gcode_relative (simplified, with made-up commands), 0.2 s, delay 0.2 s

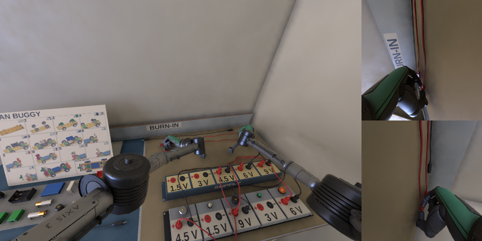R 687 -419 4, 15 -79 -59, 98 19 0, 2, tips 17 34 106, 18 57 108, 6 45 63, -10 43 56, -22 42 51. L 580 93 7, -17 80 -58, -98 -22 -1, 2, tips 18 -35 106, 18 -58 108, 7 -45 62, -10 -43 56, -22 -42 51. Base. Head 0 31. Camera 132 0 541, 81 0 -59, 0 -100 0

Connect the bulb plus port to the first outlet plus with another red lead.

T1 G91 G1 X-0.5 Y1.4 Z6.8 A0.0 B0.0 C0.0 S0.0
T1 M100 (thumb) 0.6 1.5 -1.0
T1 M100 (index) 0.7 -1.5 -1.0
T1 M100 (ring) 0.0 0.0 1.1
T2 G91 G1 X0.0 Y-1.7 Z6.8 A0.0 B0.0 C0.0 S0.0
T2 M100 (thumb) -0.1 -1.5 -1.0
T2 M100 (index) 0.0 1.0 -1.0
